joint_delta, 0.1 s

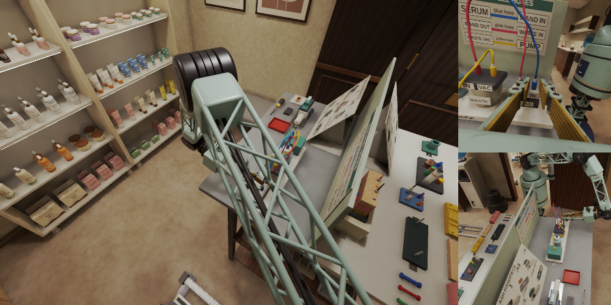R joints -59 70 83 -31 100 -14, 491 423 106, 1 -97 -24, -100 0 0, 26. Torso joints 260. Base. Camera 45 255 808, 55 38 -74, 57 -82 0

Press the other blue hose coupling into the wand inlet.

R492499473508514490500 B500500500
